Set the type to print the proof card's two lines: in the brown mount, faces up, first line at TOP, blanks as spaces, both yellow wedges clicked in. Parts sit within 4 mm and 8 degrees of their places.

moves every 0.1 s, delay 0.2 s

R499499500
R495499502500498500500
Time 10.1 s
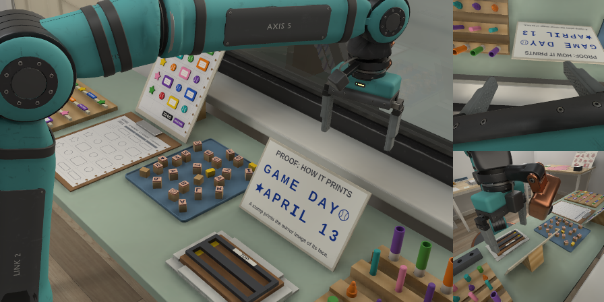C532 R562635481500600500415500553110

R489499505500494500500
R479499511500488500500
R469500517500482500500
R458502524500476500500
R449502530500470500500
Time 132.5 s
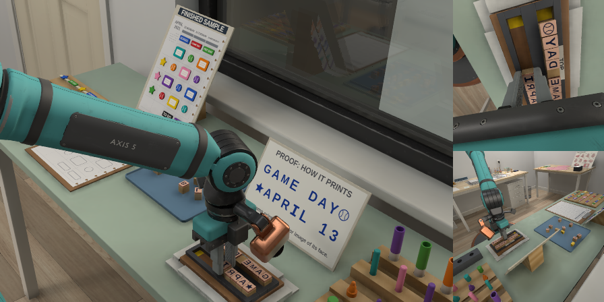C532 R503690453500600500576500565019

hold
hold
R500499500
hold
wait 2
R499499499500500500510
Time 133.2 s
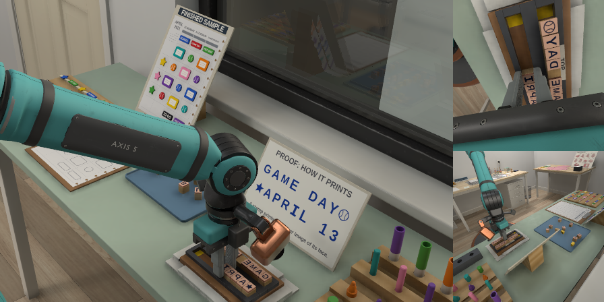C532 R503691453500600500576500565019

hold
hold
hold
R500496500
R500490500
R499483503500499500500
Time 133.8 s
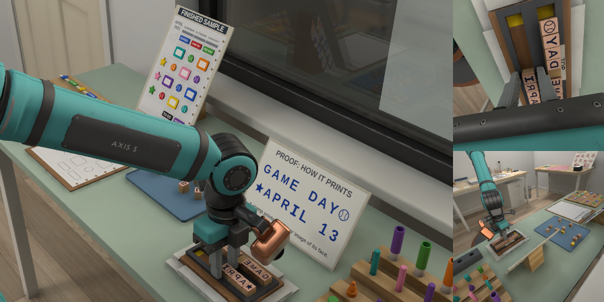C532 R503691453500600500576500565029

R497479508500496500500
R495479518500493499500
R493481530499489498500
R490484542498485498500
R489488552498481498500
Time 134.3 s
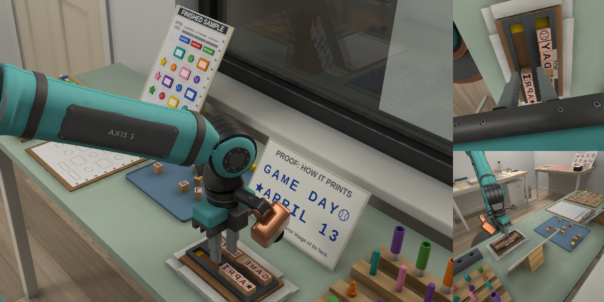C532 R503684456500600500573500568029

R487492558498478498500
R487496561499477497500
R486499563499476497500
R486503563500477497500
R486506563500477497500
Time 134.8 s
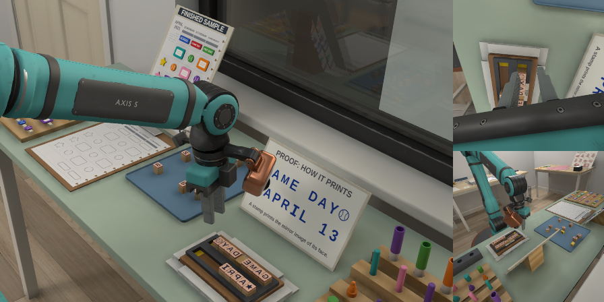C532 R497679481506600496547501588029

R486509563500477496500
R487512559500478496500
R489514551500481497500
R492515539501486498500
R494514527501490499500
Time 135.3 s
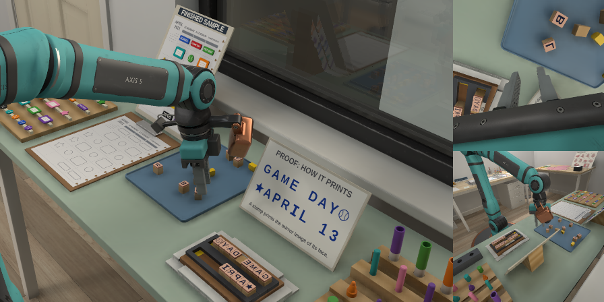C532 R492682507512599497517501599029

R497509515
R498505506
hold
hold
hold
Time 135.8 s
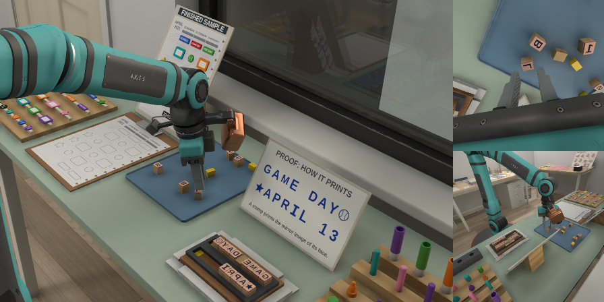C532 R490688519514599499502500600029

R500504500500499500500
R499510500
R499515499
R499516499
R500511499
hold
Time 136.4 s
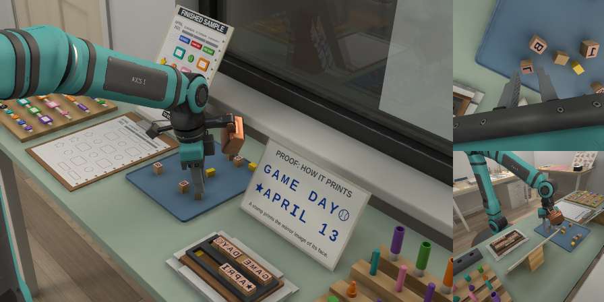C532 R489691519514599500501500600029

hold
R499499499500500500471
hold
hold
hold
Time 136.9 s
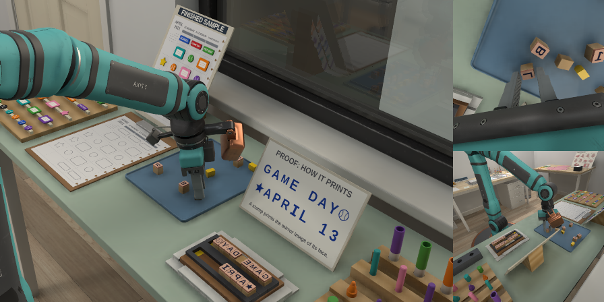C532 R490694519514599500501500600020

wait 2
R500493500
R500486500
R500479499
R500476498500499500500
R500476494500495500500
R501477489500489500500
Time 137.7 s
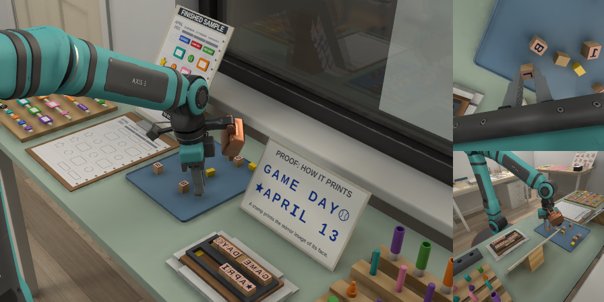C532 R490690519514599500501500600019

R503481480500479500500
R505485472500470500500
R506488464500461499500
R507491459500455499500
R507495456500453499500
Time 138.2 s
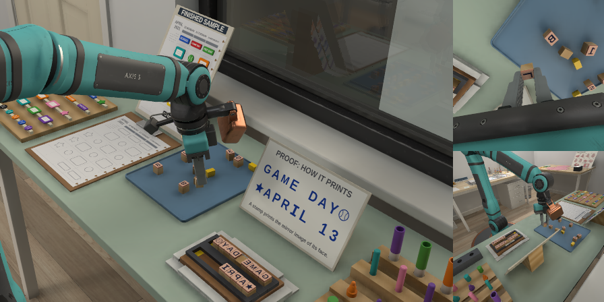C532 R491681513513599503478500598019

R507497456500453500500
R507499456500453500500
R506499456500452500500
R506499456499452500500
R506500456499453500500
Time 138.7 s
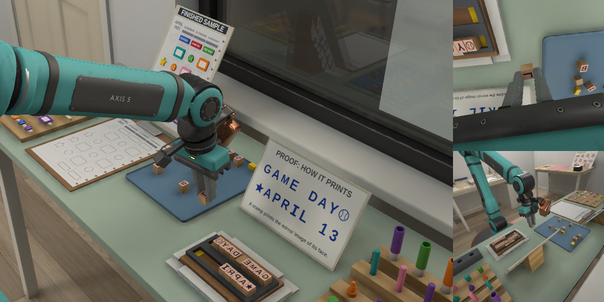C532 R494679494509599512420500560019

R507501456499453500500
R506503454499452500500
R506504454499451500500
R506505456499455500500
R505506462499460500500
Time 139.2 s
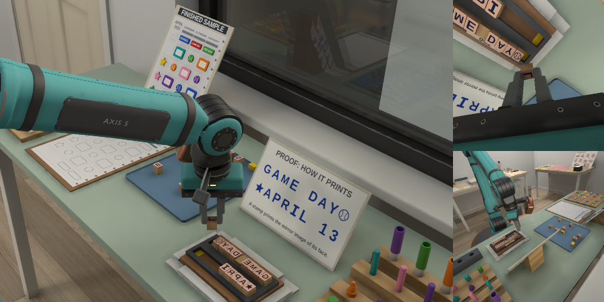C532 R497680476500599515400500497019

R504507471499470500500
R503506480499479500500
R502504488499488500500
hold
hold
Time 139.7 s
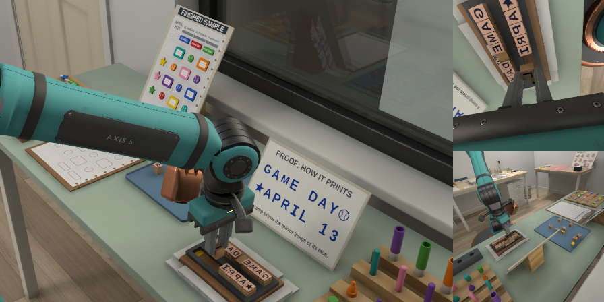C532 R499683459492599512420500440019

hold
R499504499
R499510498
R499513498
R500512499
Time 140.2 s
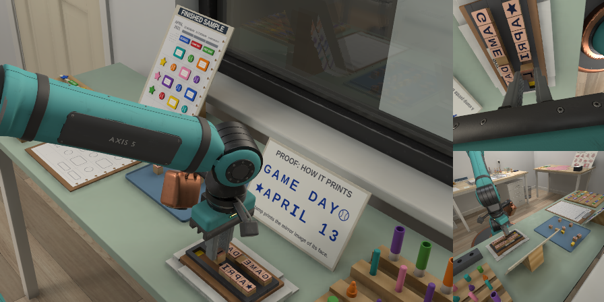C532 R499684457491599510425500434019

R500509499
R500507499
R500505498
R501503498
hold
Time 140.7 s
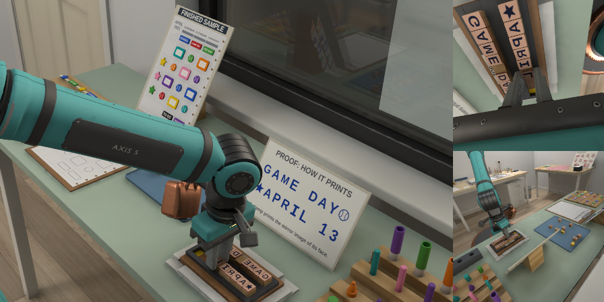C532 R500689457491599510425500434019

hold
hold
R499499499500500500510
hold
hold
hold
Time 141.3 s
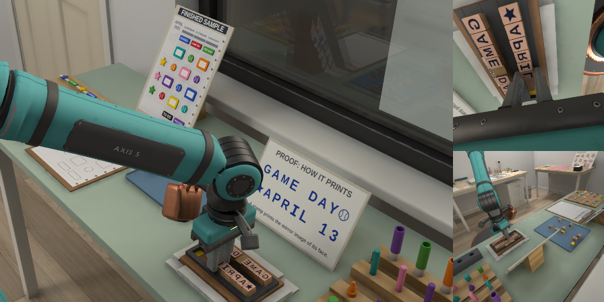C532 R500690456491599510425500434019

R499498500
R499493500
R499487501
R499481506500499499500
R498479513500498499500
R495480524499497499500
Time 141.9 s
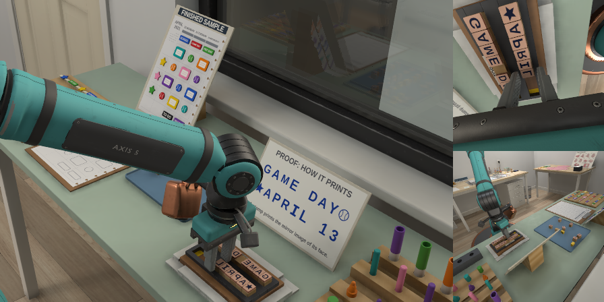C532 R500689456491599510425500434029

R493483535499495499500
R491487547499494499500
R490491556499493498500
R489495561498492498500
R489498563498492498500
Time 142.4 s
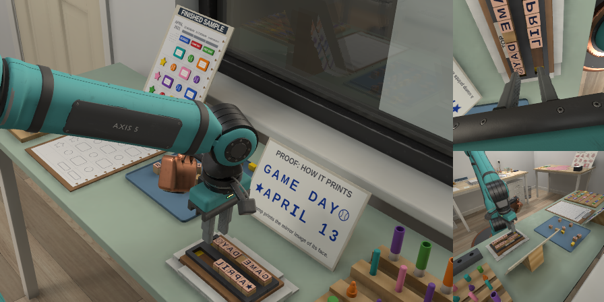C532 R498680468492599508428500430029

R489499563499492498500
R489500564499492498500
R489501563499492498500
R488504563499492498500
R489507563499492497500
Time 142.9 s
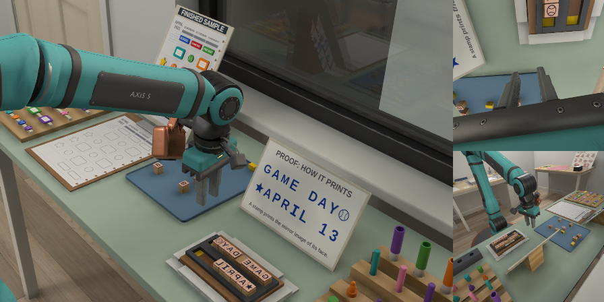C532 R493679496495600504437500422029

R489511562499492497500
R490514556500493498500
R492516546500495499500
R494515532500496499500
R496512520
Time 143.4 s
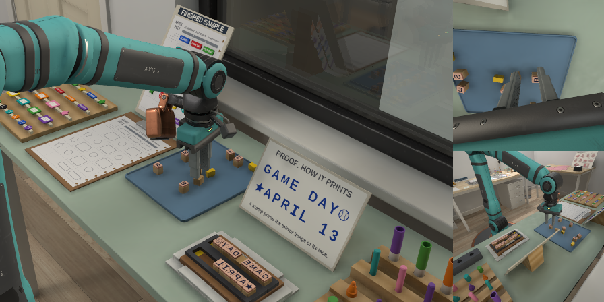C532 R489683524499600500447500415029

R498507510
hold
hold
hold
R500505499500499500500
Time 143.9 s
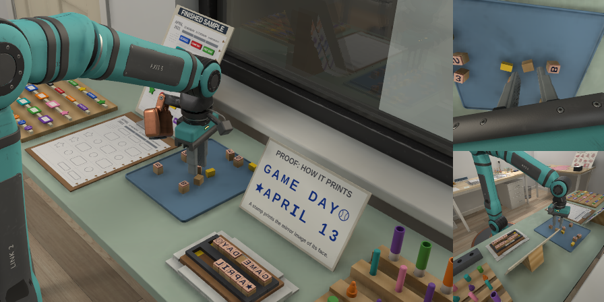C532 R487688534500600500450500413029

R500510499500498500500
R500516499
R499516499
R499511499
hold
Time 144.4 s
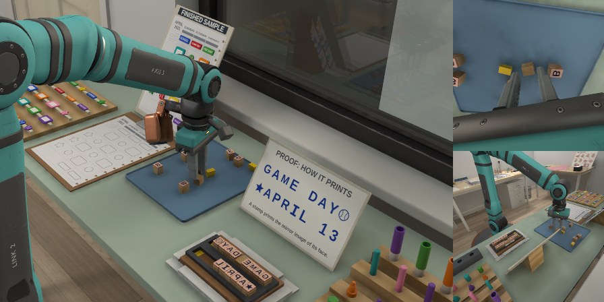C532 R487692533500600500451500413029

hold
R500499499500500500471
hold
hold
hold
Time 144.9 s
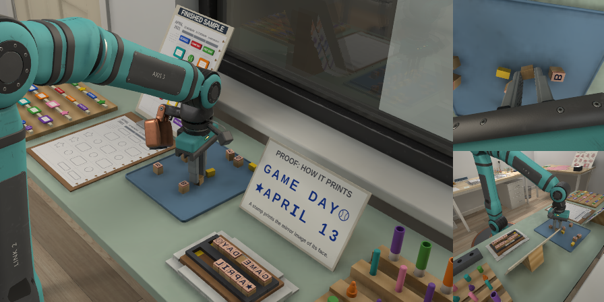C532 R487695533500600500451500413021

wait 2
R499493500
R499486500
R499478500
R500475498
R501475492500501499500
R502478484500502499500
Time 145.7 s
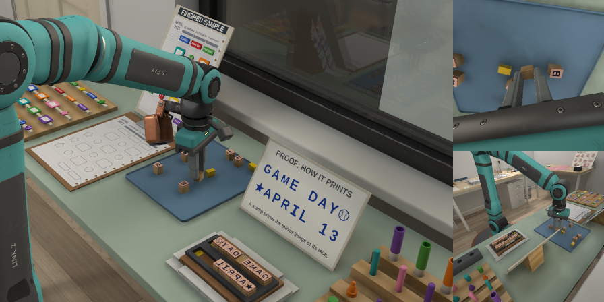C532 R487692534500600500451500413019

R503481471500504500500
R505484459500506500500
R507488446500508500500
R508491436500509499500
R508495430499509500500
